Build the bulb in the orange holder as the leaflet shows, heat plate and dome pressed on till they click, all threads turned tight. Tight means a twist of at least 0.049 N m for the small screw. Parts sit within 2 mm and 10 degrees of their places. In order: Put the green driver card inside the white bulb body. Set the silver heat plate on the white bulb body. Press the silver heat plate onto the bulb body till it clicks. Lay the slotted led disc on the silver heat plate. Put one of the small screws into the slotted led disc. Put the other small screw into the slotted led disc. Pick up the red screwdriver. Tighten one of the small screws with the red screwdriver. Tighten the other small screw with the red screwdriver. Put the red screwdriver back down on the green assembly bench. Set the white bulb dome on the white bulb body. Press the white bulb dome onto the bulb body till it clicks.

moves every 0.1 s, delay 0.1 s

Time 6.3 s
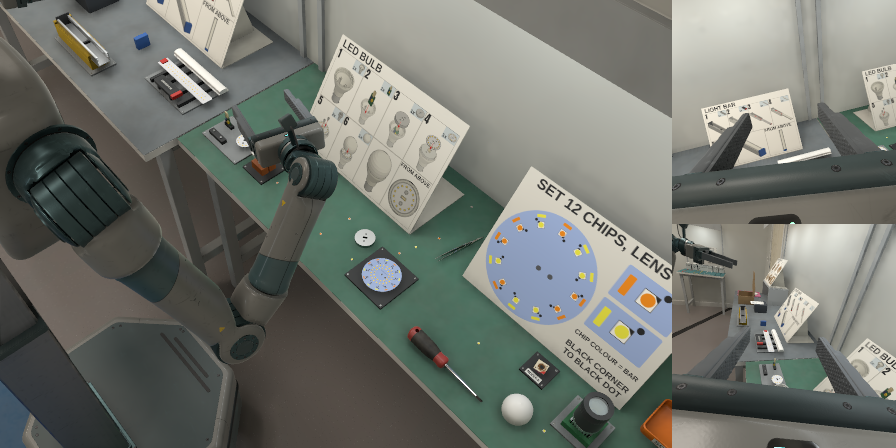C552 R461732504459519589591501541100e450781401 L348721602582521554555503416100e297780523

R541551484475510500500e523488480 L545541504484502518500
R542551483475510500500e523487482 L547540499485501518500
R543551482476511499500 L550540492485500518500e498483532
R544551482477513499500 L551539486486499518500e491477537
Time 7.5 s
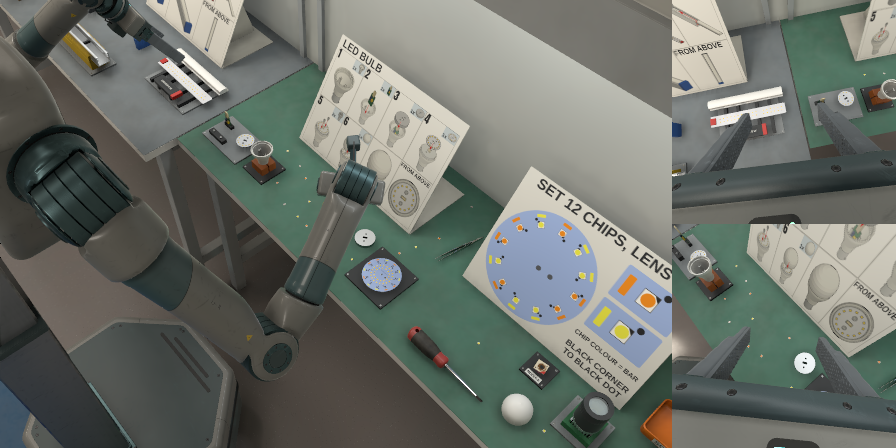C552 R506786488499583556598511486100e465772389 L397764587543585529560497420100e300757563

R522537489488513495500 L544539481486498519500e564475532
R515527492491509496500 L545538482486498519500e567475527
R508514495495505497500 L543538483486498518500e566475521
L541537484487498517500e564474516
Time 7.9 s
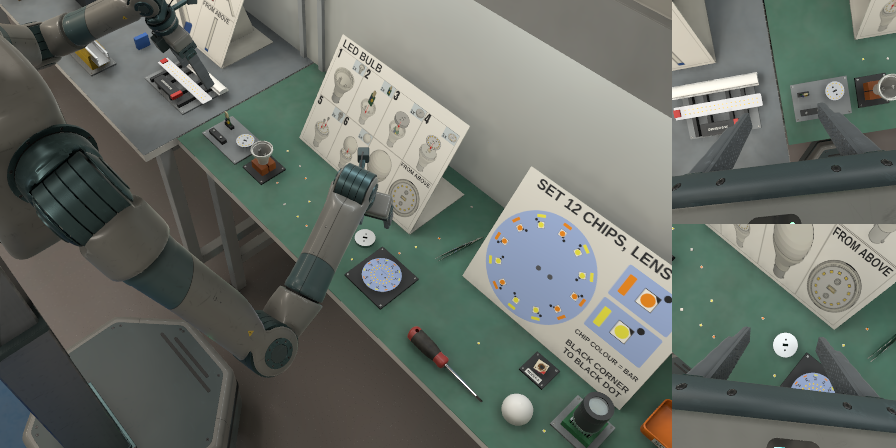C552 R515801484511591541595502469100e464773391 L413779581521597515564499423100e321748575

L532532488489498514500e552478511
R499499499 L521525491492498511500e539482507
L511515495495499506500e522489504
hold
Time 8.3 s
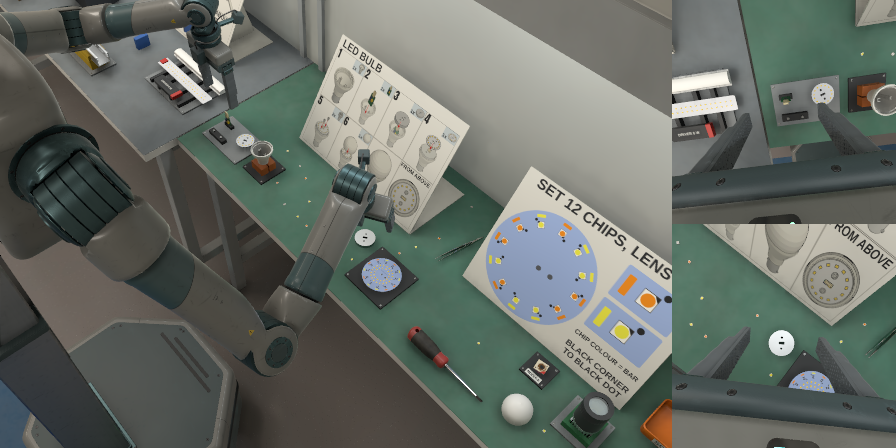C552 R516802484514591539594500467100e464773391 L425791576502600502566500425100e340741579

hold
hold
hold
hold
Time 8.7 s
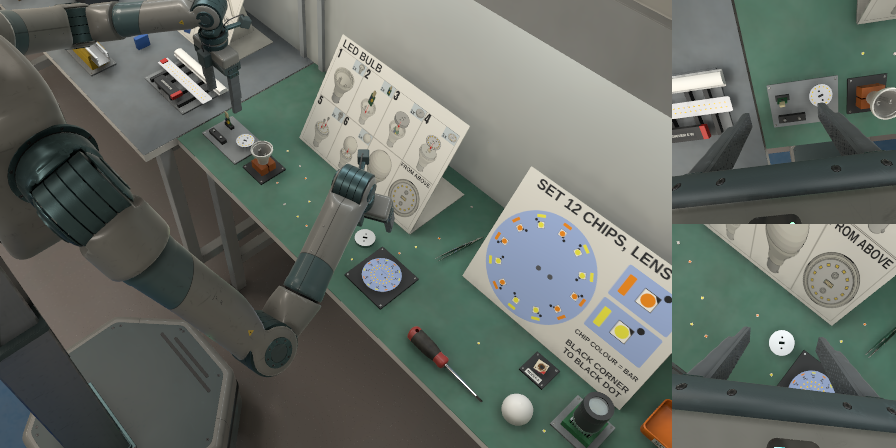C552 R515802484514591539594500467100e464773391 L426793576500600500566500425100e342739580

hold
L499498499
R499498499
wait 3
L498510500501499498460
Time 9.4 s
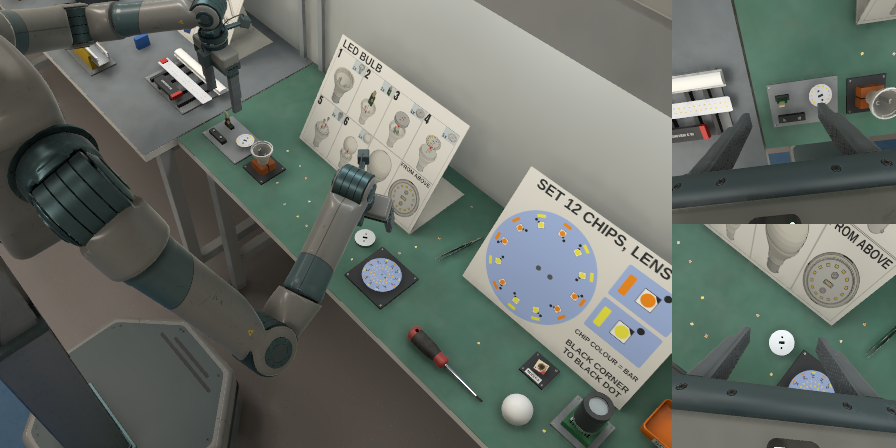C552 R515802484514591539594500467100e464773391 L426792576500600500566500425100e342739580

L498521501503499497460
L497529501503500496460
L498530501503500496460
L499527501502500497467
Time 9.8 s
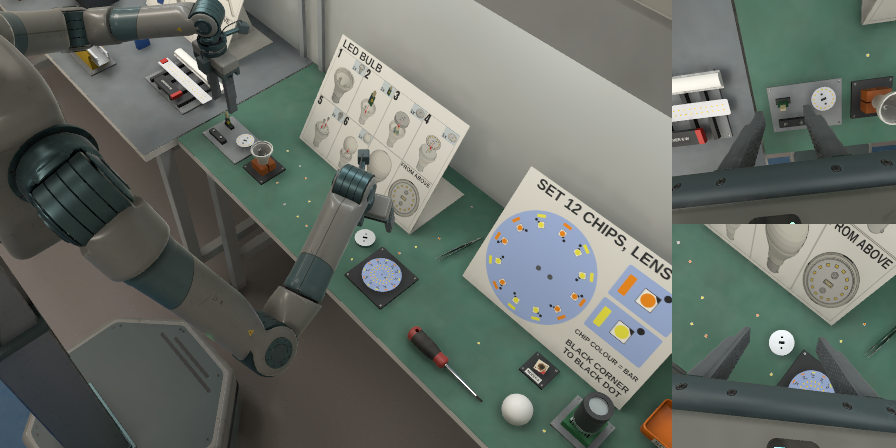C552 R515802484514591539594500467100e464773391 L426798576503600502567500425059e340742579

L499522500
L500513500
hold
hold
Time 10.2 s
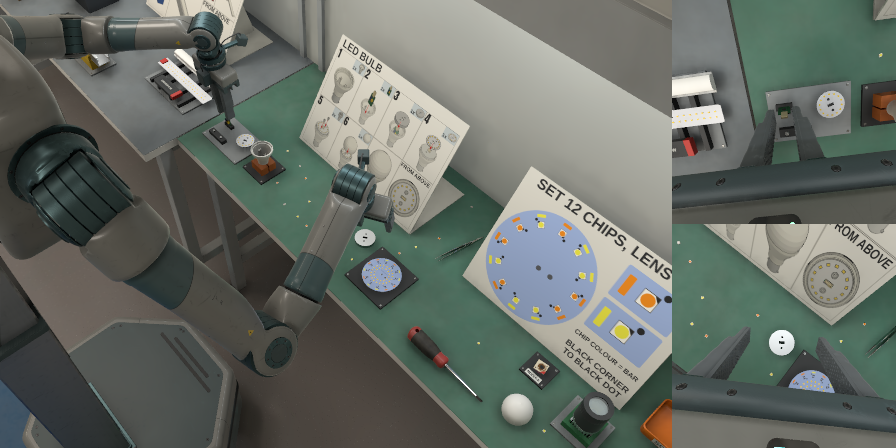C552 R515802484514591539594500467100e464773391 L425807577505600504567500425026e337745577

hold
L499499499500500500474
hold
hold
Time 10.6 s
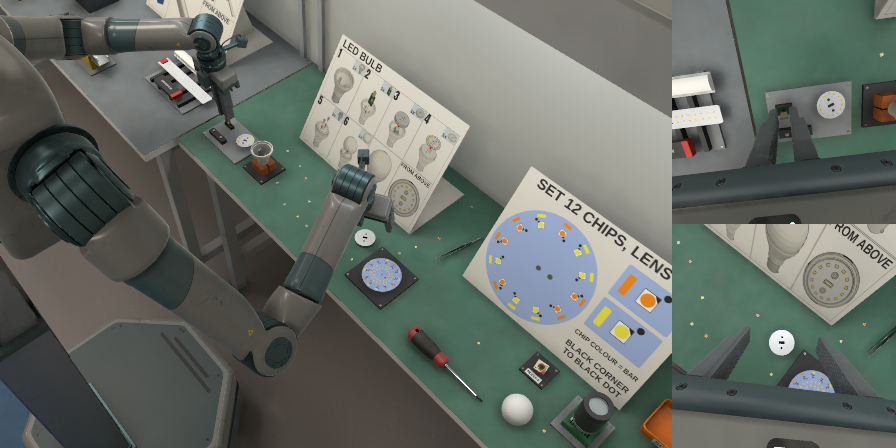C552 R515802484514591539594500467100e464773391 L425807577505600504567500425010e337745577

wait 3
L500490499
L501479498
L504465493500500501500
L508457486
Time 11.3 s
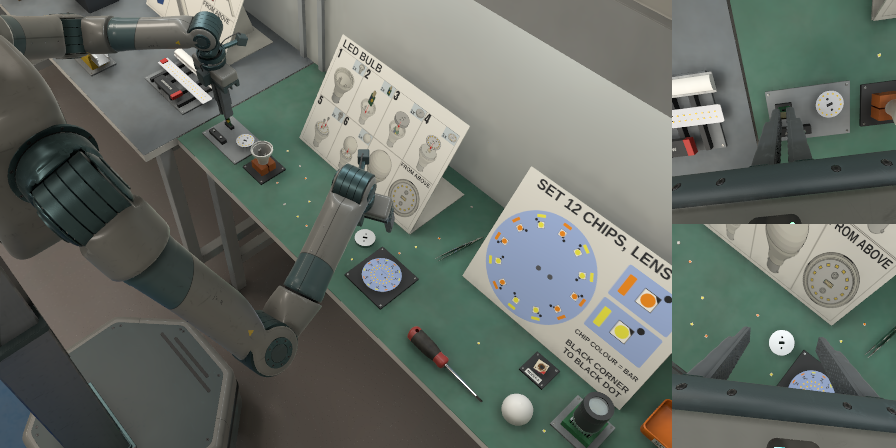C552 R515802484514591539594500467100e464773391 L426804576505600504567500425009e337744577

L516455476499500502500e528477510
L521460468498500502500e535470512
L526471460498500502500e541469509
L529482455498500502500e545477501
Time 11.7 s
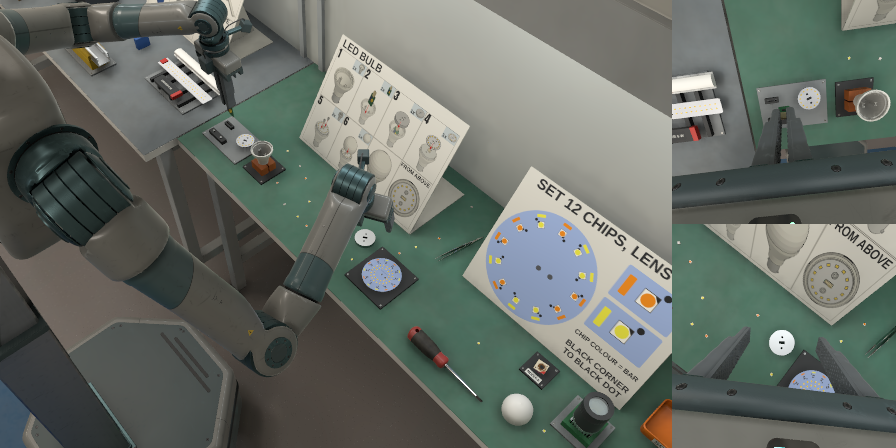C552 R515802484514591539594500467100e464773391 L430790570504600504567500425009e345737581

L532491451e547487492
L533496451498500501500e548488489
L532500452498500501500e546492485
L529503456498500501500
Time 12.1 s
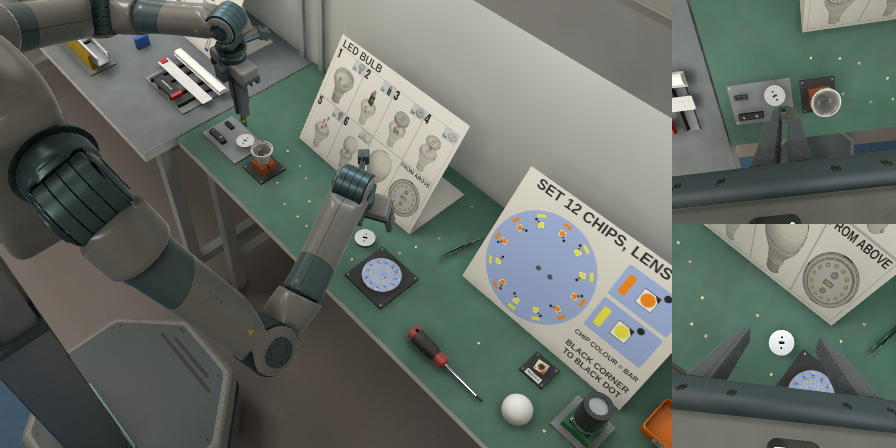C552 R515802484514591539594500467100e464773391 L442786554502600502567500425009e361731580

L523507465
L516509475
L508507487499500500500
hold
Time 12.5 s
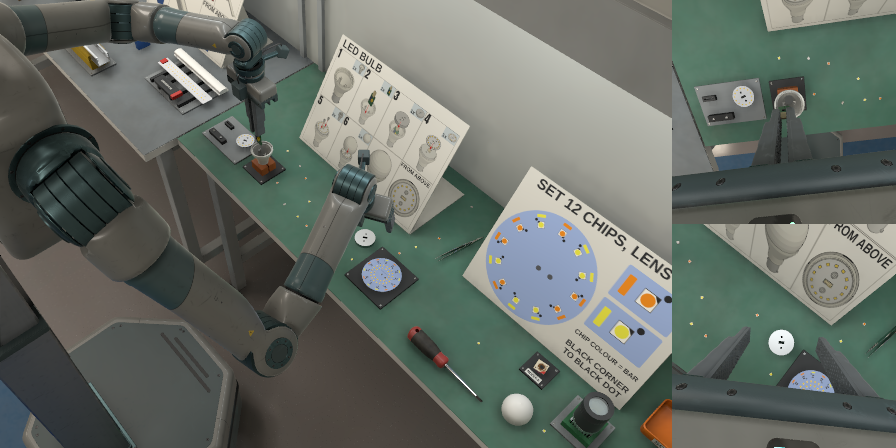C552 R516802484514591539594500467100e464773391 L451788541500600500567500426009e373731574

hold
hold
hold
hold
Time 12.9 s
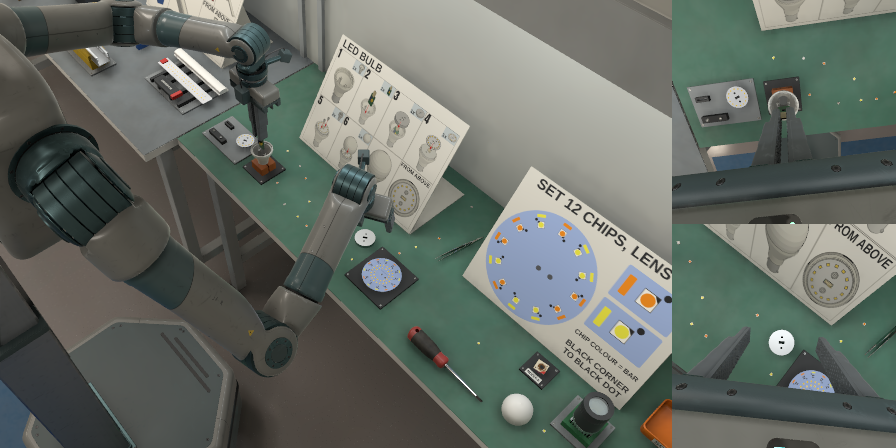C552 R515802484514591539594500467100e464773391 L452789540500600499567499425009e374732573

L499500500
L498503500501500500500
L498505500
L498506499
L499506500501500499500
L499506500
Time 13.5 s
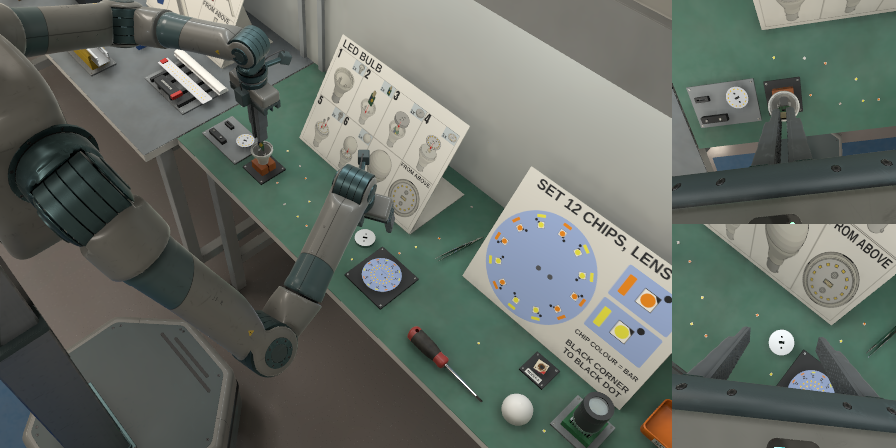C552 R515802484514591539594500467100e464773391 L452791540500600500567500425009e374732573

L499506500
L499506500
L499506500
L499506500
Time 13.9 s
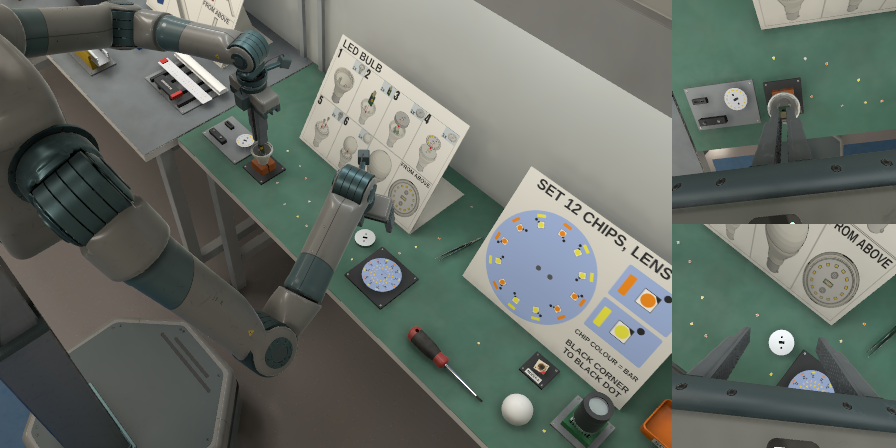C552 R515802484514591539594500467100e464773391 L452793540500600501567500425009e374733572

L499505499
L499505499
L499506500
L499506500
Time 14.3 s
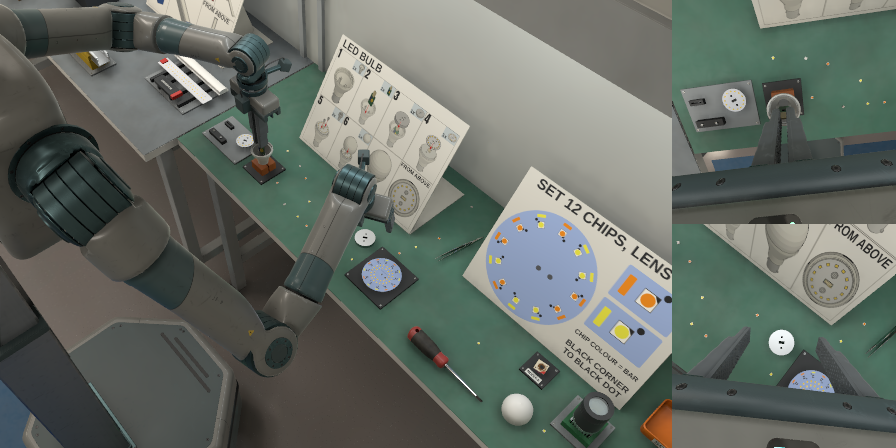C552 R515802484514591539594500467100e464773391 L452795539501600501567500425009e373734572

L499506500
L499506500
L499506500
L499506500
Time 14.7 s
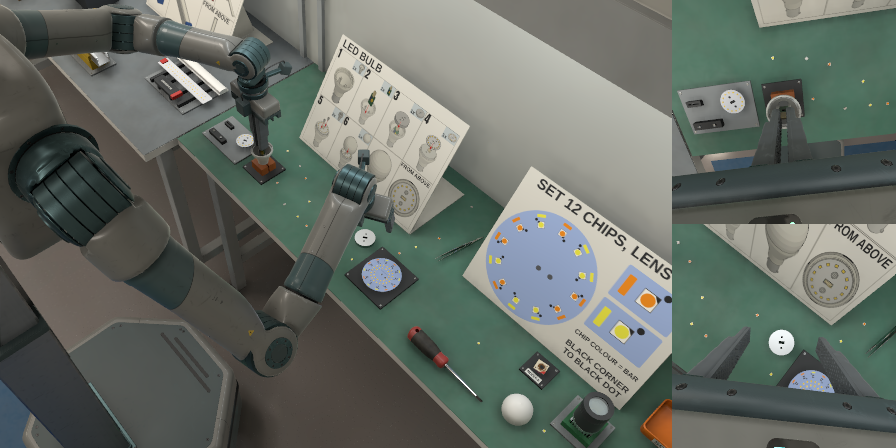C552 R515802484514591539594500467100e464773391 L452798540501600501567500425009e373735571

L499506499
L499506499
L499505500
hold
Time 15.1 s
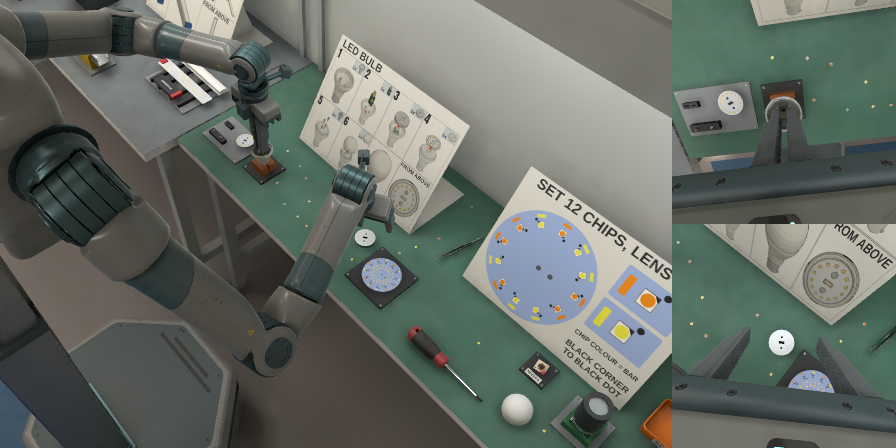C552 R515802484514591539594500467100e464773391 L452800539500600501567500425009e373737571

L499499500
hold
hold
hold
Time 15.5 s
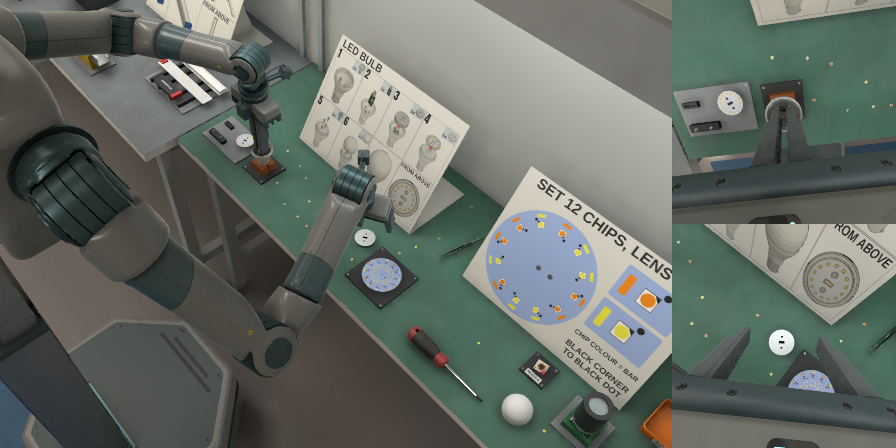C552 R515802484514591539594500467100e464773391 L452800539500600501567500425009e373737571

hold
hold
L499499500500500500517
hold
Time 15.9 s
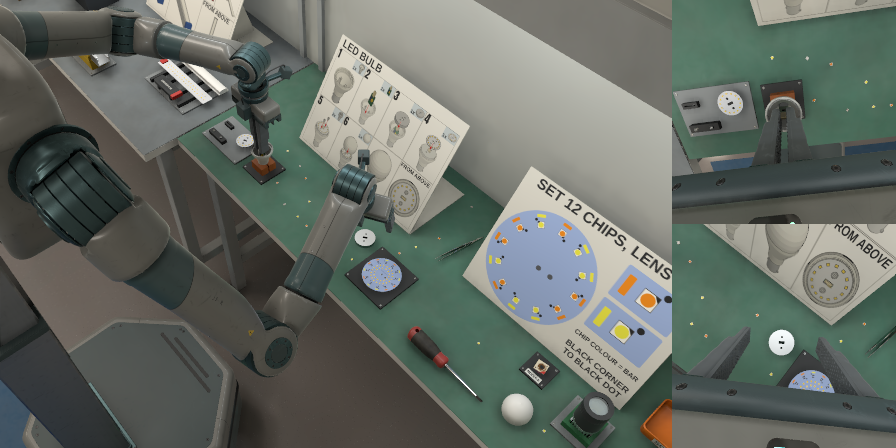C552 R515802484514591539594500467100e464773391 L452800539501600501567500425009e373737571

L498499500
hold
hold
hold
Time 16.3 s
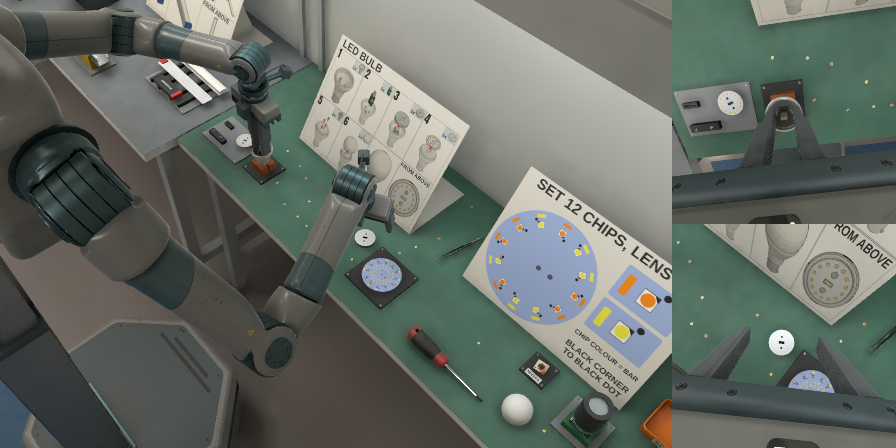C552 R515802484514591539594500467100e464773391 L452800540500600501567500425026e373736571

R499510501500500500462
R499521501
R499530501
R499530501
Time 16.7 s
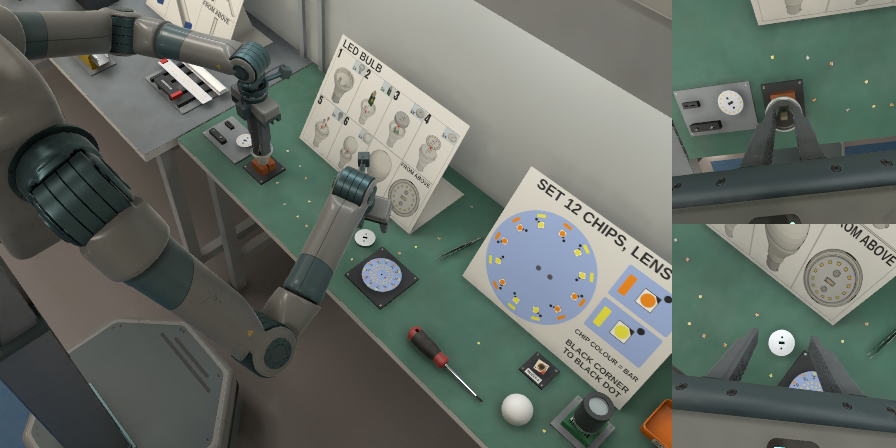C552 R515805484513591539594500467062e463774391 L452800540500600501567500425026e372737571

R499527501
R499521501
R499513500
hold
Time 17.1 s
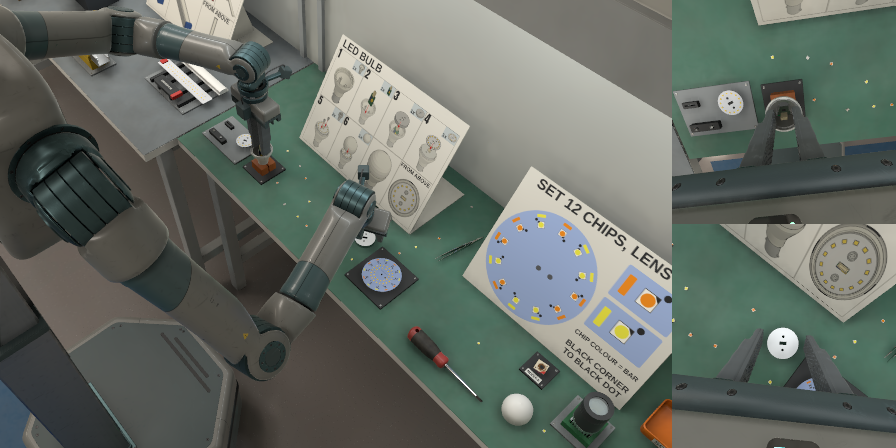C552 R516815484513591539595500467062e460775390 L452800540500600501567500425026e372737571

R499501500
hold
R499499500500500500460
R499498500500500500460
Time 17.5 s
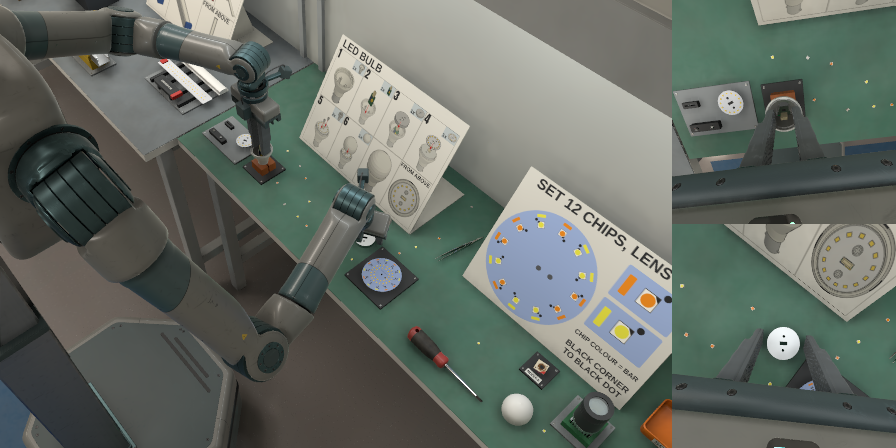C552 R515817484513591539594500467062e460775390 L452800540500600501567500425026e372737571

R499498500500500500460
R499498500500500500490
R499499500500500500490
R499499500500500500490e499501504
Re498501504
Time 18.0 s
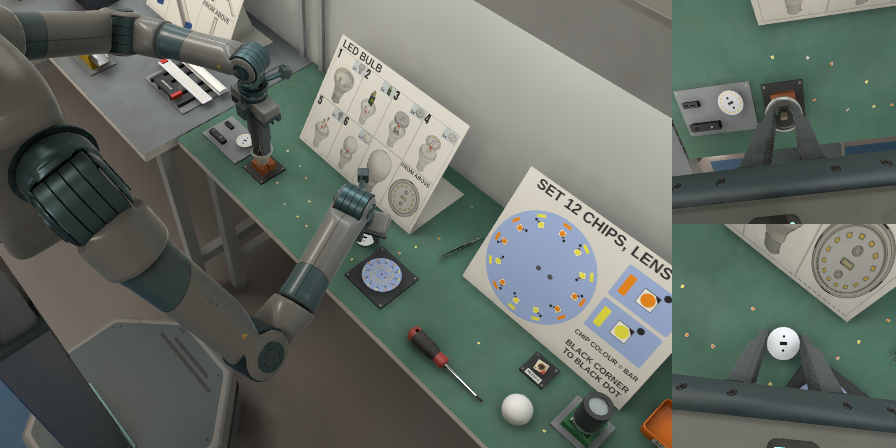C552 R515817484513591539595500467048e460775390 L452800540500600501567500425026e372737571

hold
hold
hold
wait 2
R499489500 L496491504501500500500
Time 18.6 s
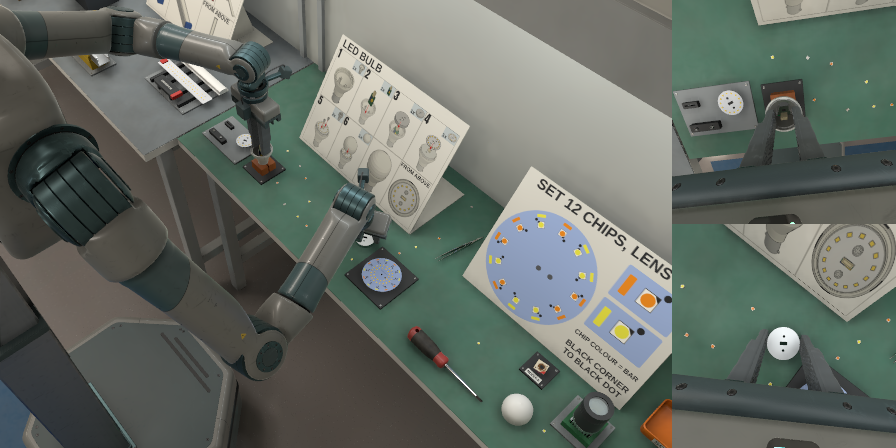C552 R515817484513591539594500467048e459776391 L452800540500600501567500425026e372736571

R497477501 L491483510502500499500
R493462505500503500500 L480481523504500497500
R487452510499506500500e515493513 L468485536506500496514
R481446516499508500500e525486512 L459488545507500495500
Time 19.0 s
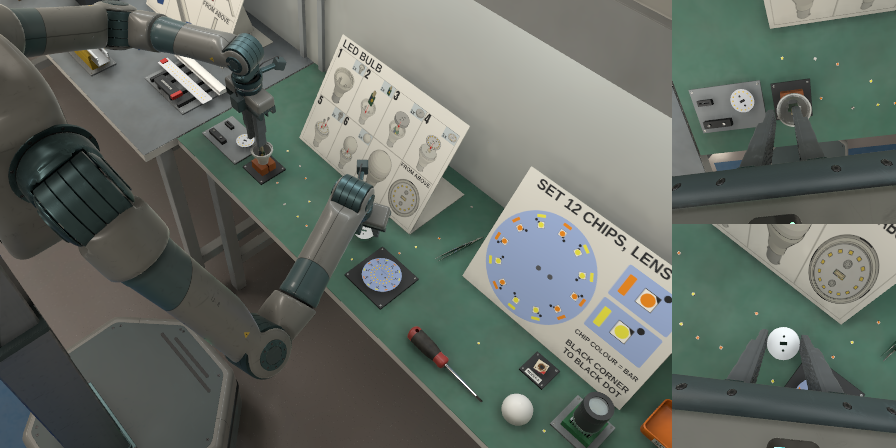C552 R514809485514591539594500465048e461775391 L448796544502600504567501425026e370734574

R476446520499509500500e535478511 L456489549508500494500
R469454525499510501500e538475514 L456489550508500494500
R464464529500511501500e535475520 L457489550508500494500
R458476534500511501500e529478527 L457489550508500495500
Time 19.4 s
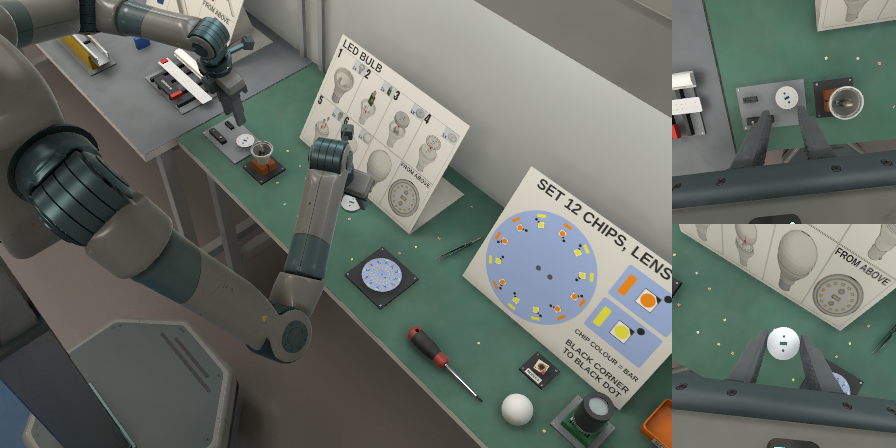C552 R506791493519592536589499455048e470769395 L433792561509599513567504426040e350731583

R455486537500511501500e523480532 L456489550508500495500
R452494539500510501500e519482537 L456488550508500495500
R452497539501510501500e516482541 L456488549508500494500
R452499539501510500500e514481546 L457489548508500494500
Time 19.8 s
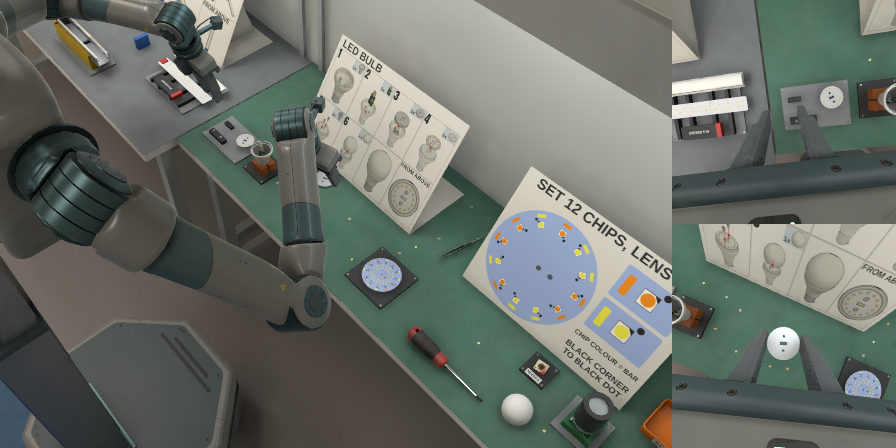C552 R490787506523592533582500443048e479762405 L418788579516596523567507426040e329724589

R452499539501510500500e512480550 L459489546508500495500
R452499539500510500500e509477555 L466490538507500496500
R453499538500510501500e506475558 L475492528505500497500
R453499538500510501500e502473560 L486495515503500498500
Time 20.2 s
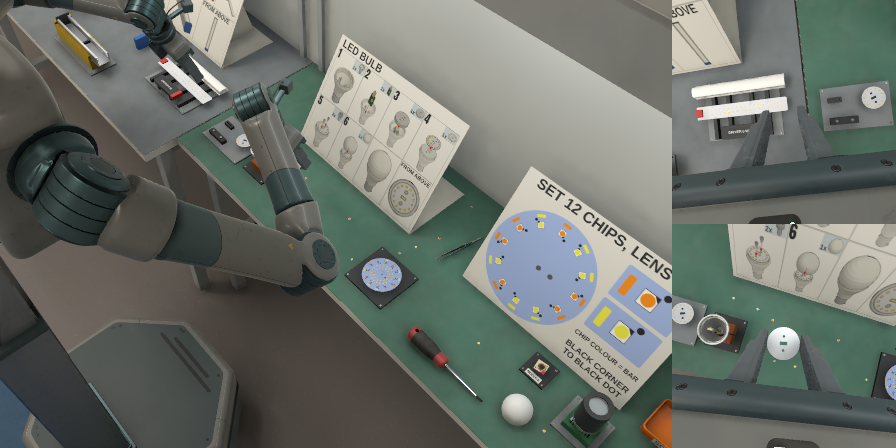C552 R473787520528591530575499433048e483755422 L404785594522593531567509427040e308717590

R454501538501510501500e498472560
R455506536501510500500e495471559
R458511533501509500500e492472555
R468515525501508500500e492478542
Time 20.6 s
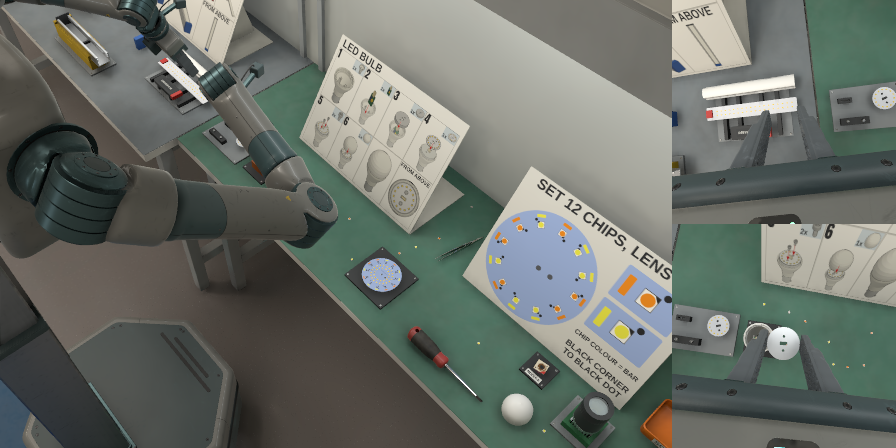C552 R457788533531591527566500425048e483746443 L402784597523592533568509427040e303715589

R479515516501506501500e494484528
R489511507e497491514
hold
R499501499500500500500
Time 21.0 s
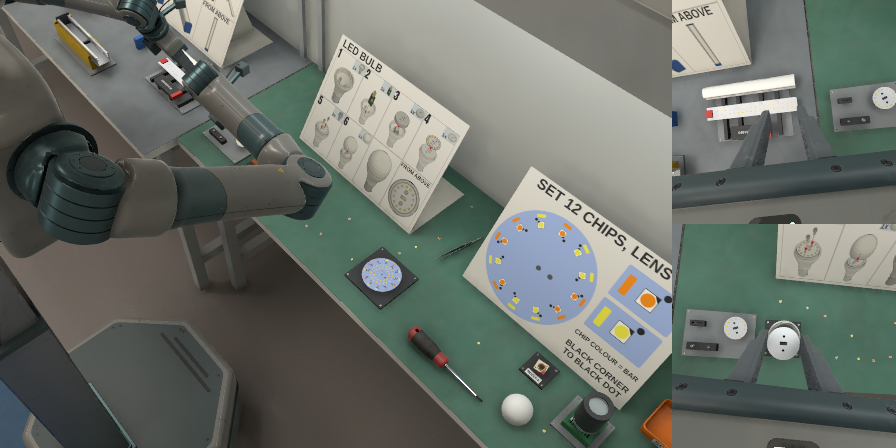C552 R450793539533591525560500420048e480739455 L402784597523592533568509427040e303715589

hold
hold
hold
hold
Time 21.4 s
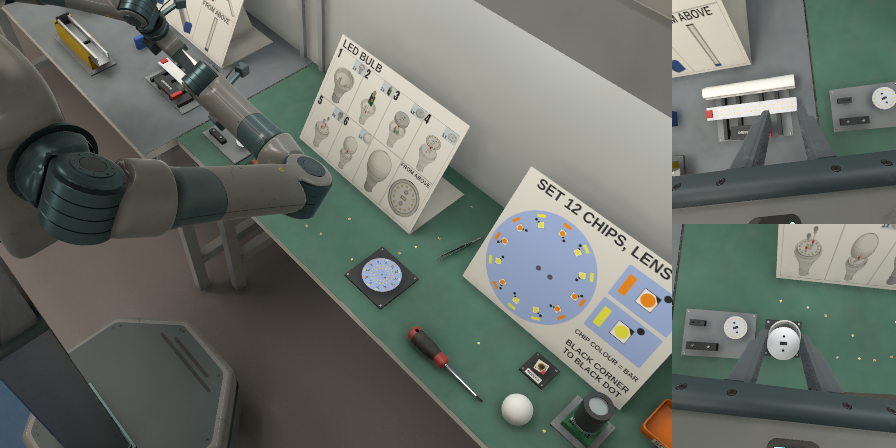C552 R450794539533591525560500420048e480739455 L402784597523592533568509427040e303715589

hold
R500499498 L500499498
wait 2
R501499499
R503500500e504494501
R505500501500500501500e506490502
R506501501e507487503
R505501501e506490502
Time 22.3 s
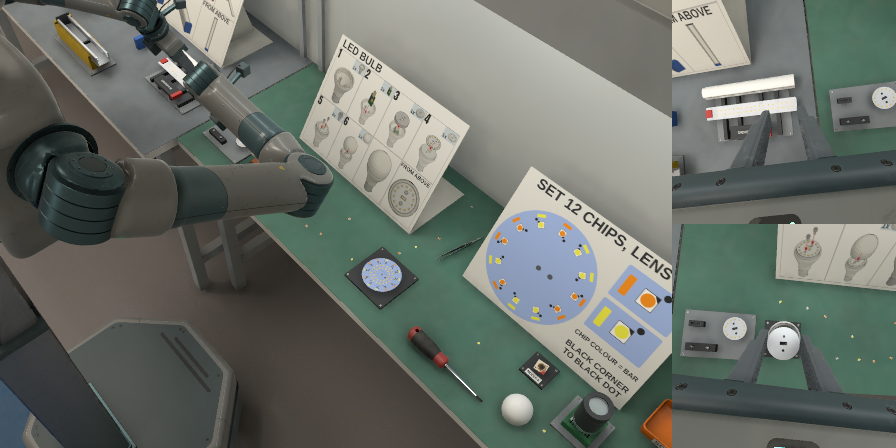C552 R451794539533591525560500420048e481738456 L402784597523592533568509427040e303715589

R504502501e503494502
R503503501
R502504500
R501505499
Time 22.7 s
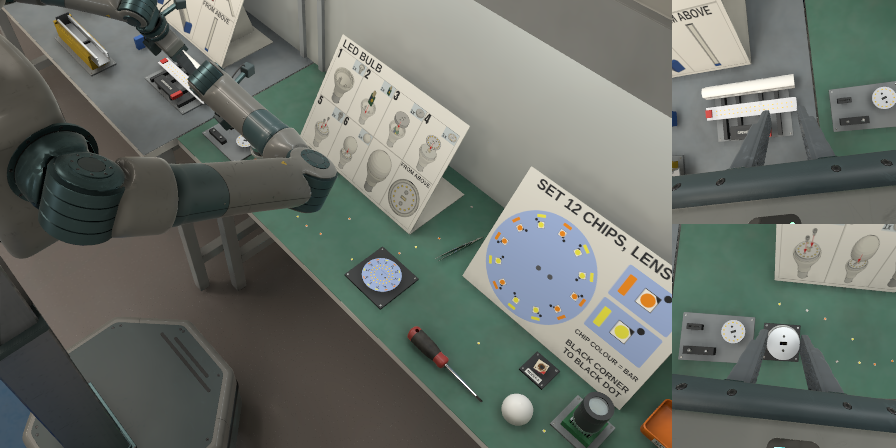C552 R452795540532592525560500420048e483735456 L402785597523592533568509427040e303715589

R500506499
R500506499
R500506498
R500506498
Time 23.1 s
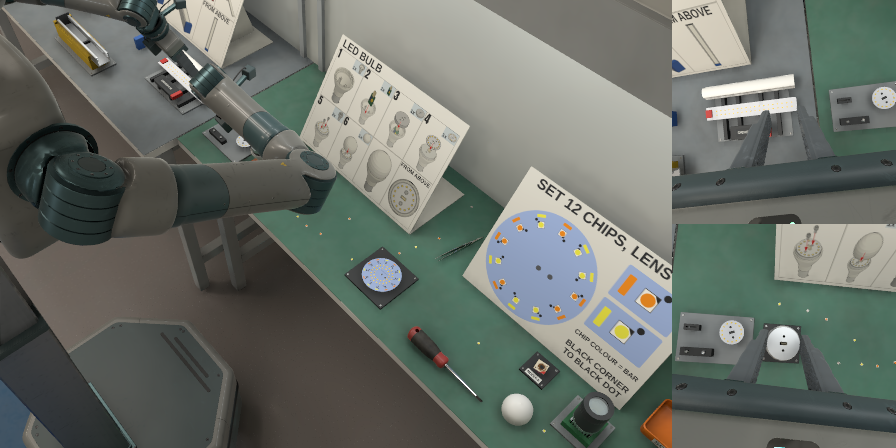C552 R453797540532591525560500420048e482736456 L402784597523592533568509427040e303715589

R500506498
R500505499
hold
R500499499
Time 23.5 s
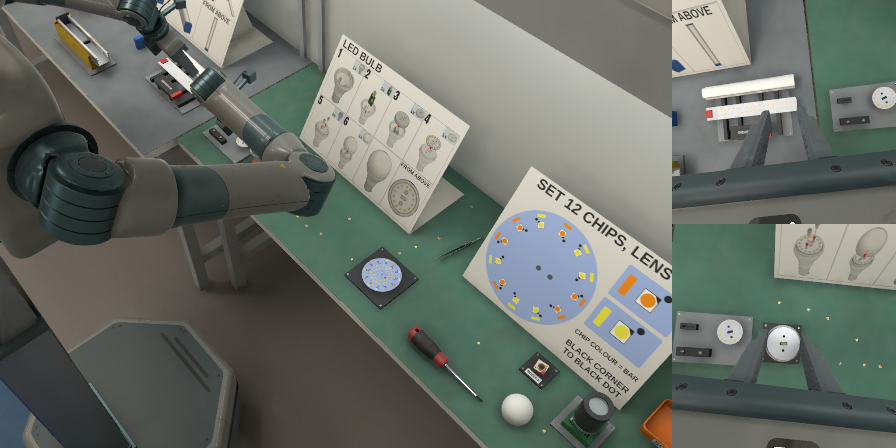C552 R453799540532591525560500420048e482737455 L402784597523592533568510427040e303715589

hold
hold
hold
hold
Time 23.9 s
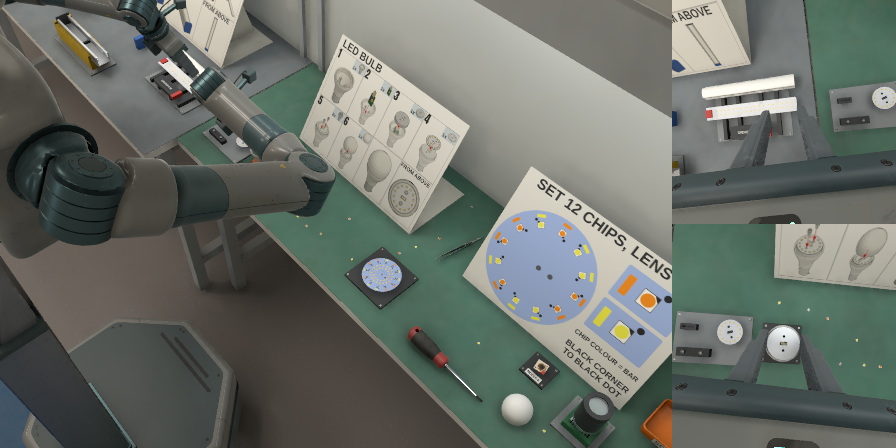C552 R453799540532591525560500420048e482737455 L402785597523592533568509427040e303715589

hold
R499499499500500500510
hold
hold
R500499498
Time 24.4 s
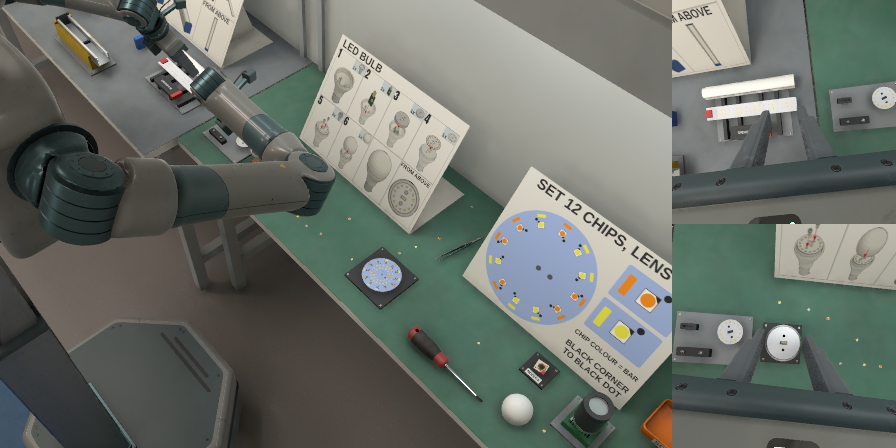C552 R453799540532592524560500420058e482737455 L402784597523592533568509427040e303715589

hold
hold
R502494501
R503490502
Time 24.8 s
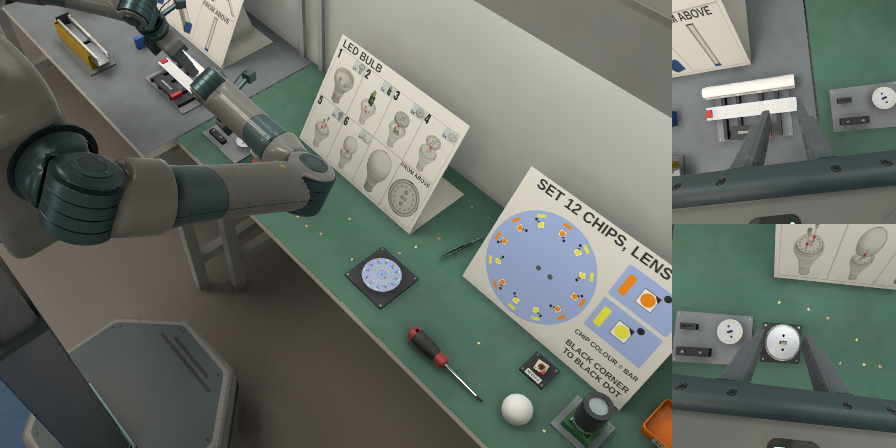C552 R453799540532592524560500420058e482737455 L402784597523592533568509427040e303715589

R503490502
hold
hold
hold
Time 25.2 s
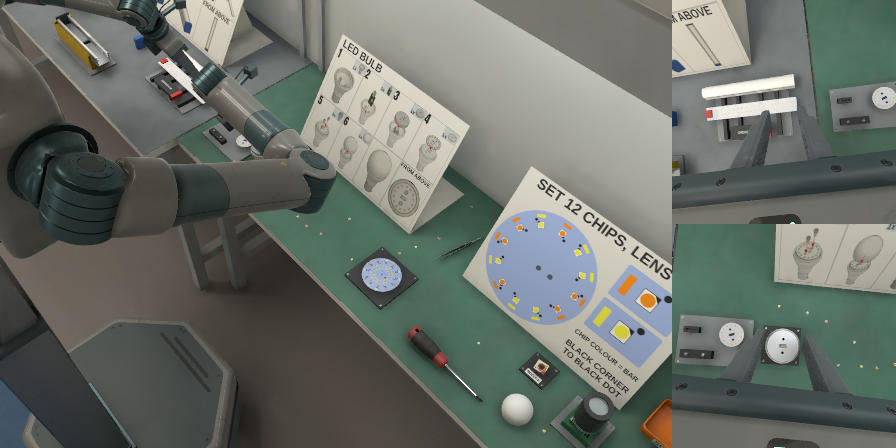C552 R454797541532592524560500420058e482736456 L402784597523592533568509427040e303715589

R500499499500500500466
hold
hold
hold
R500502498
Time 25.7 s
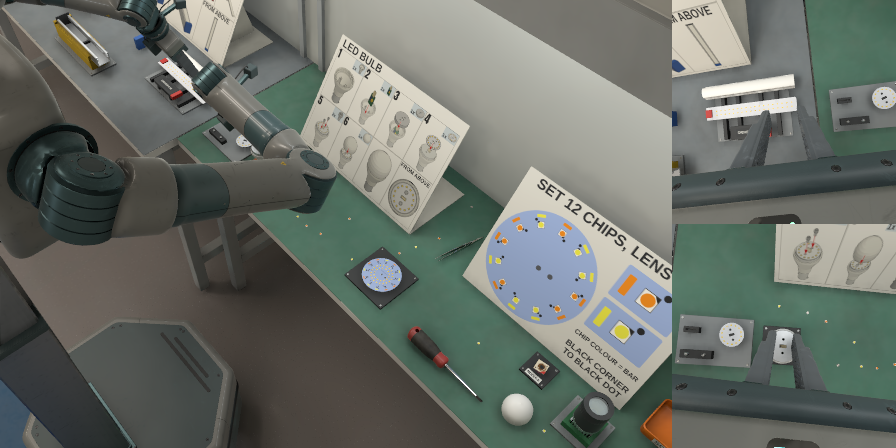C552 R454797541532592524560500420024e482736456 L402784597523592533568509427040e303715589

R500507498
R500511498
R500512499
R500514498
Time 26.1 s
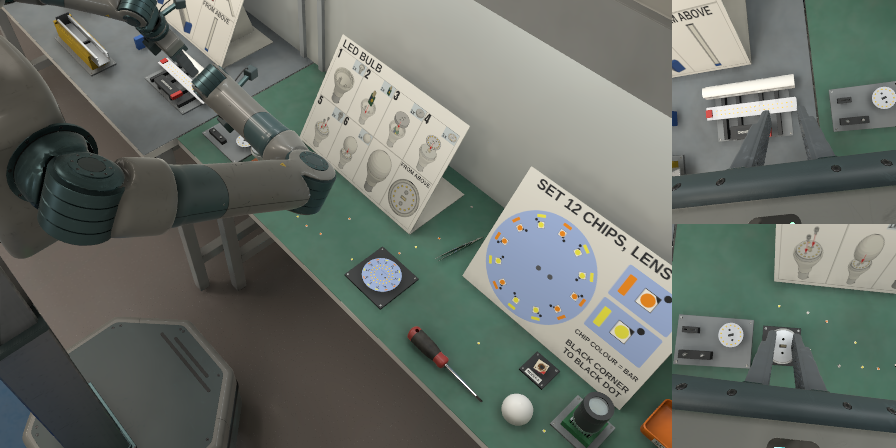C552 R454798541532591525560500420024e482736456 L402784597523592533568510427040e303715589

R500514498
hold
hold
R500503498 L509501492
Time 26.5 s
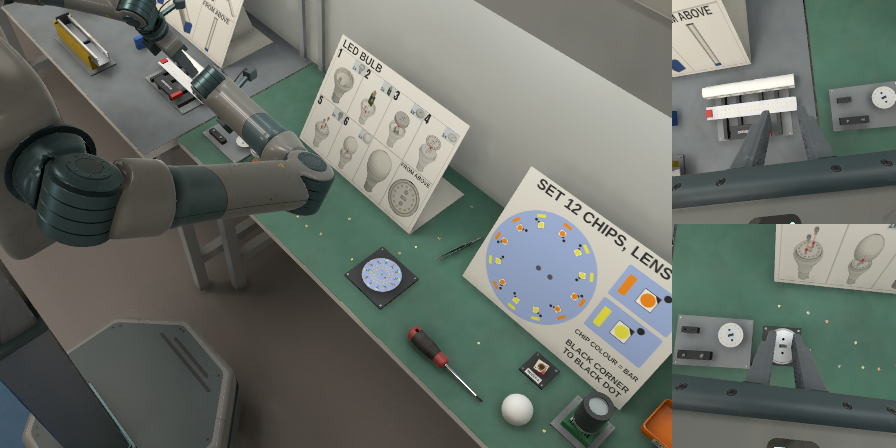C552 R454798541533591525560500420024e482736456 L401784597523592533568510427040e303715589

R501492496499499501540 L518503484499501499500
R508479487497496501540 L530507472499503499500
R517468474494492500540 L538509463498503498528
R528471457491487499536 L544510455498504498500
